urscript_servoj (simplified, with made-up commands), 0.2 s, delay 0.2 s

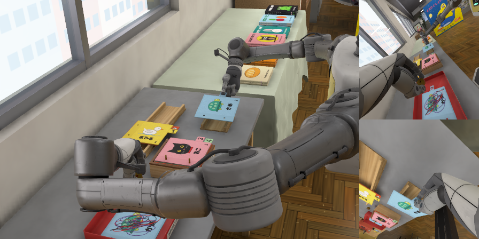R joints 22 73 -30 64 -55 88 -108, 534 -457 85, 0 99 -13, 0 -13 -99, 0, tips 18 44 132, 18 57 132, 7 49 68, -11 47 60. L joints 74 89 -91 95 -18 57 89, 554 314 213, 0 -31 -95, -17 94 -30, 16, tips 16 -33 134, 26 -65 135, 7 -65 134, -11 -47 60. Torso joints 651. Base. Camera 139 1069 816, 32 -82 -47, -94 -34 -5
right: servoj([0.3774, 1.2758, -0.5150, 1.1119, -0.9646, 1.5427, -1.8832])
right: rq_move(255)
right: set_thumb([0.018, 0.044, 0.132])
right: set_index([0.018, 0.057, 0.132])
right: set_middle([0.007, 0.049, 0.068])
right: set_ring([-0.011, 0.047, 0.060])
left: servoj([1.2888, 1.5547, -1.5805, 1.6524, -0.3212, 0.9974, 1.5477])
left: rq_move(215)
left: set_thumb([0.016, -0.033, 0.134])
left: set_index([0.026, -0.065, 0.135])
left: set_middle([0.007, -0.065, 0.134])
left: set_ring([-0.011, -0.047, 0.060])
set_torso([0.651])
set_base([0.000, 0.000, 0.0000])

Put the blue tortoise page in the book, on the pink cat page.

right: servoj([0.3817, 1.2883, -0.5086, 1.1208, -0.9557, 1.5537, -1.8718])
right: set_thumb([0.021, 0.075, 0.115])
right: set_index([0.023, 0.030, 0.117])
right: set_middle([0.007, 0.048, 0.068])
right: set_ring([-0.011, 0.046, 0.061])
left: rq_move(252)
left: set_thumb([0.010, -0.047, 0.129])
left: set_index([0.024, -0.058, 0.133])
left: set_middle([0.007, -0.059, 0.131])
left: set_ring([-0.011, -0.046, 0.060])
set_base([0.000, 0.000, 0.0002])
